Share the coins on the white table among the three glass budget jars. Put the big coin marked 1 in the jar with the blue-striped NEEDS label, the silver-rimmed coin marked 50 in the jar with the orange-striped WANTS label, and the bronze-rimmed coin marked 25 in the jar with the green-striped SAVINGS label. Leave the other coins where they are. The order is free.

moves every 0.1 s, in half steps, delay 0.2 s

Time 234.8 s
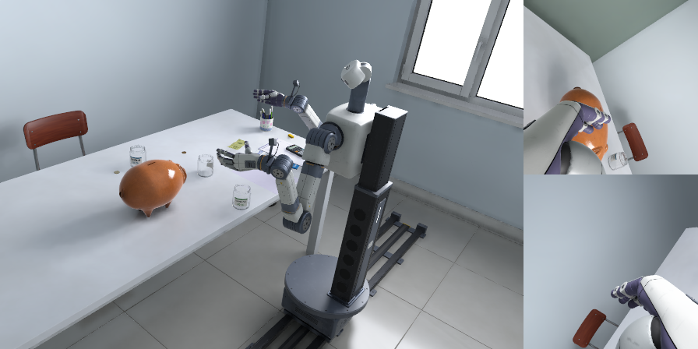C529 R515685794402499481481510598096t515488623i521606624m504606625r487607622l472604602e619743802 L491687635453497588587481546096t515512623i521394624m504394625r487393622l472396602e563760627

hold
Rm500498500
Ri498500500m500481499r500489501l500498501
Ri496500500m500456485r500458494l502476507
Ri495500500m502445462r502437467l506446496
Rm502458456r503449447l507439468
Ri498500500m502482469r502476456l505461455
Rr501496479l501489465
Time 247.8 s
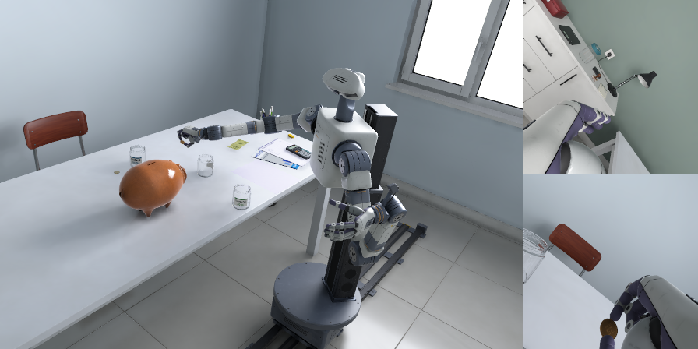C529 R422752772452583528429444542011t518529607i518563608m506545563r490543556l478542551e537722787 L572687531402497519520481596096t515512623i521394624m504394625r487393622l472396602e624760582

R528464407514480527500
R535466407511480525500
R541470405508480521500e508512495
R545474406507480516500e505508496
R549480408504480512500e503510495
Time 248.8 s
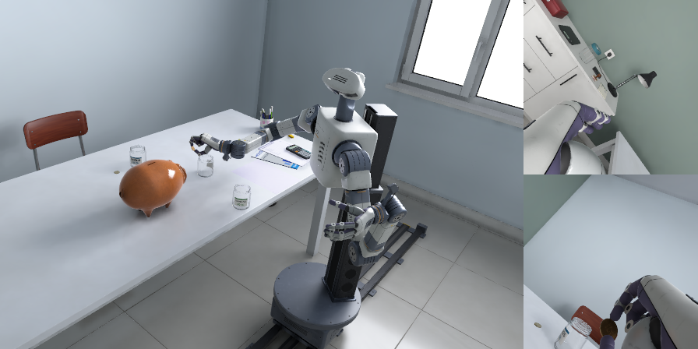C529 R444736720420559512442419509011t518529607i518563608m506545563r490543556l478542551e541731784 L572687531402497519520481596096t515512623i521394624m504394625r487393622l472396602e624760582

R573500422498480480500e495506490
R575506426499480474500e492508486
R577510430501480471500e487508483
R576514436501482468500e485508479
R575516442502482466500e484510476
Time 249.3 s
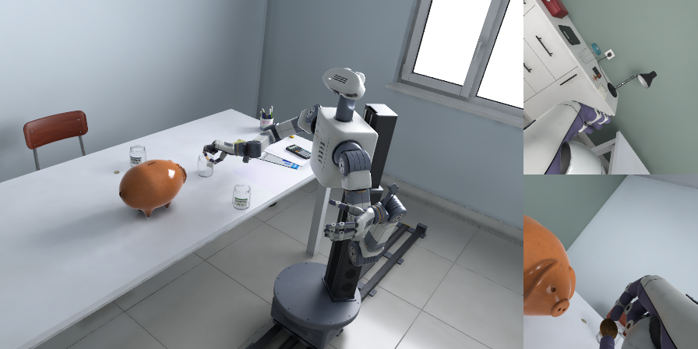C529 R462737702430571499429430499011t518529607i518563608m506545563r490543556l478542551e540732782 L572687531402497519520481596096t515512623i521394624m504394625r487393622l472396602e624760582

R570518449503484464500e480510471
R566520453506486464500e477510468
R561520457506486464500e477508465
R559524461506486464500
R555526468507488465500
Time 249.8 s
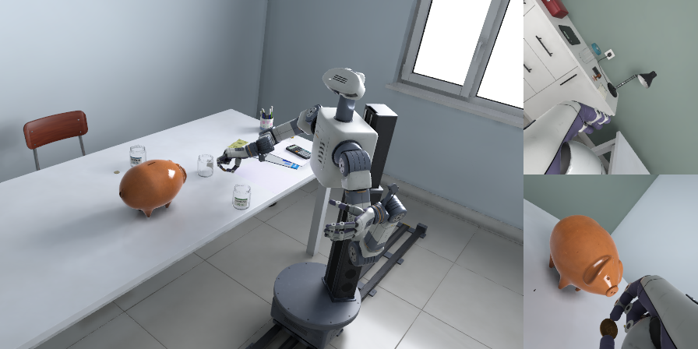C529 R484743686459591493410459484011t518529607i518563608m506545563r490543556l478542551e534735773 L572687531402497519520481596096t515512623i521394624m504394625r487393622l472396602e624760582

R553524471508488463500
R545524476507490465500
R536524479507492469500
R528522484507492476500
R524520487507494481500
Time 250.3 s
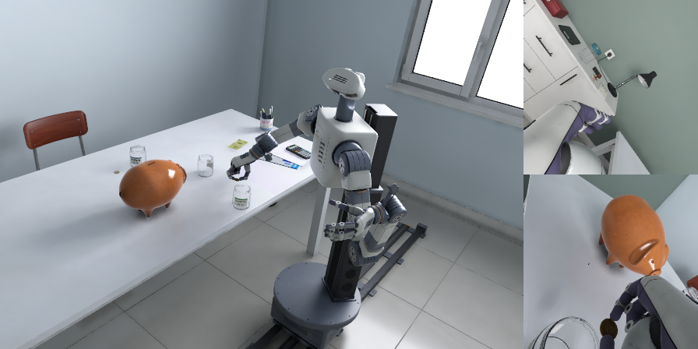C529 R498750679490599497404490473011t518529607i518563608m506545563r490543556l478542551e530738764 L572687531402497519520481596096t515512623i521394624m504394625r487393622l472396602e624760582

R520522491504496486500
R515522495
R510516499
hold
R500502500
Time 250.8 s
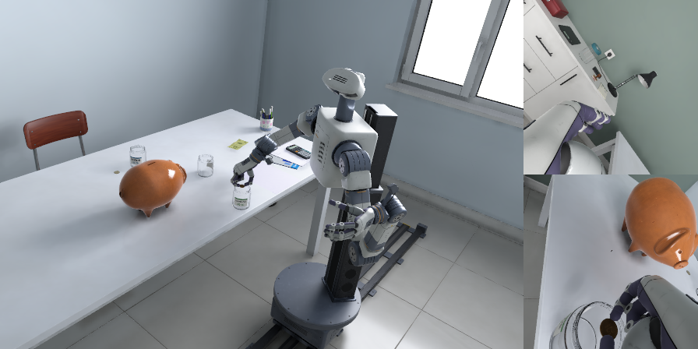C529 R503755677500600500405500470011t518529607i518563608m506545563r490543556l478542551e530740761 L572687531402497519520481596096t515512623i521394624m504394625r487393622l472396602e624760582

hold
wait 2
R500502500t499502499i501496498
R500506500t500501500i500499500
Rt500498500i500502500
Rt500496501i499504500
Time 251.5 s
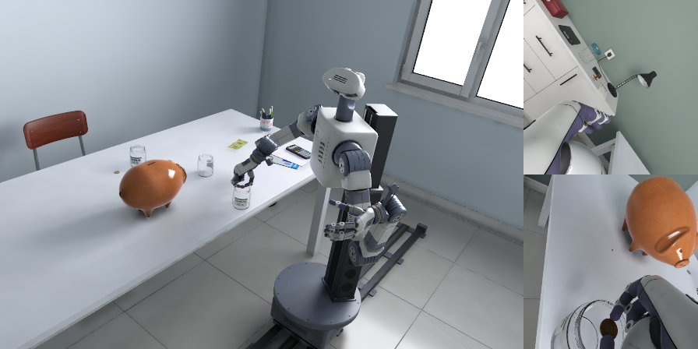C529 R503756677500600500405500470011t517529607i518563608m506545563r490543556l478542551e531741761 L572687531402497519520481596096t515512623i521394624m504394625r487393622l472396602e624760582

Rt500496500i499505500m500500501r500500501l500500501
Rm500499505r500498504l501498503
Rt500500499m500498507r500499503l501497504
Rm500499507r500498506l500499504
Ri500500499m500500506r500500504l500499502
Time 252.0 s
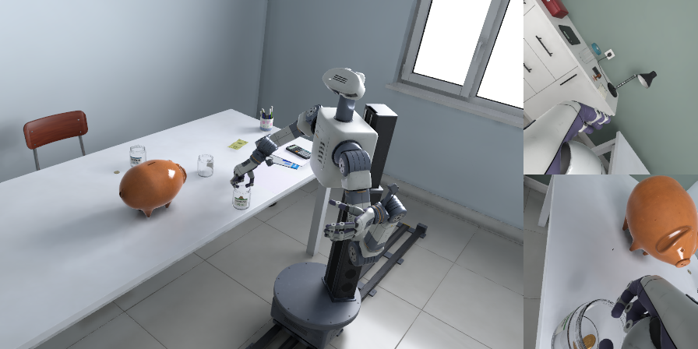C529 R503757677500600500405500470017t517525607i517568608m506544566r490542558l478541553e531741761 L572687531402497519520481596096t515512623i521394624m504394625r487393622l472396602e624760582

Rr500500504l500500502
Rt500499500i500501500m500500503r500500502
R500490500t499496500i499504500r500500502l501500502
R500476500r500500502
R493468500499500506500i500502500r500500502l500500502e483486497
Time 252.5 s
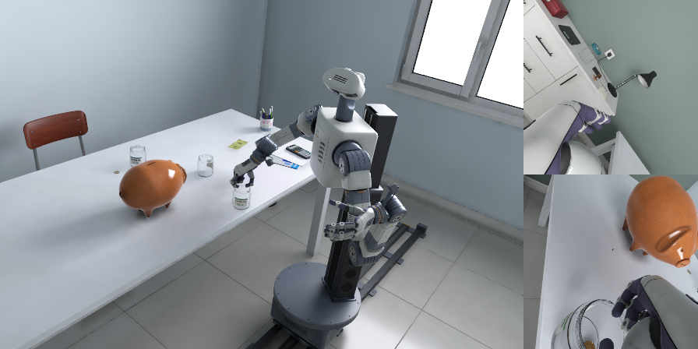C529 R503756677500600500405500470017t517524607i517570608m506543574r490541564l478539557e531741761 L572687531402497519520481596096t515512623i521394624m504394625r487393622l472396602e624760582

R485468502496502514500r500499501l500500502e488486504
R474470505493504524500e498488515
R467472508491506530500
R458474512491506534500
R452476513490506536500
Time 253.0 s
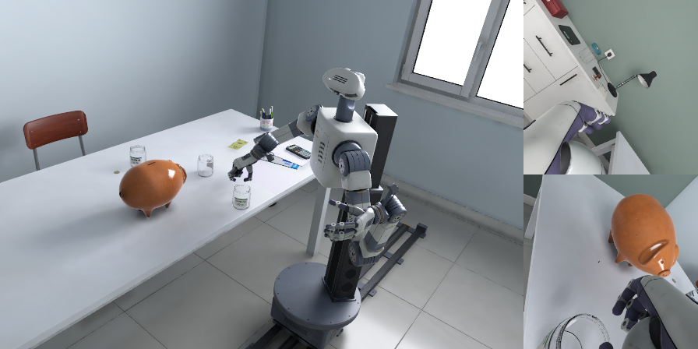C529 R499748678487599496405487472021t517521607i517572608m506543574r490540566l478539560e529738762 L572687531402497519520481596096t515512623i521394624m504394625r487393622l472396602e624760582

R449478516490506536500
R443478517490506536500
R437478520492506537500
R432480524492508537500
R426482530493508535500e516488528
